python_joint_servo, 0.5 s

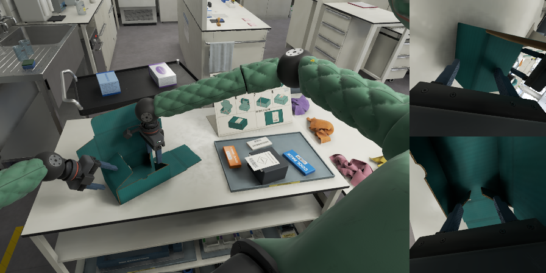R joints 86 12 -107 83 87 -71 -34, 799 119 87, 1 0 -100, 96 27 1, 66. L joints 69 64 -92 102 116 -39 31, 747 303 84, 19 -68 -71, 19 -68 71, 74. Torso joints 817. Base. Camera 43 235 774, 72 -31 -62, -39 -92 2
right.servo_j([1.501, 0.216, -1.867, 1.449, 1.525, -1.244, -0.589])
right.gripper.move(0.066)
left.servo_j([1.201, 1.124, -1.613, 1.778, 2.021, -0.674, 0.537])
left.gripper.move(0.074)
torso.move(0.817)
base.move(0.000, 0.000, 0.000)

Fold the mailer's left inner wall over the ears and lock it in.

right.servo_j([1.490, 0.213, -1.874, 1.441, 1.524, -1.241, -0.593])
right.gripper.move(0.067)
left.servo_j([1.440, 0.972, -1.848, 1.799, 1.548, -0.955, 1.070])
left.gripper.move(0.051)
torso.move(0.813)
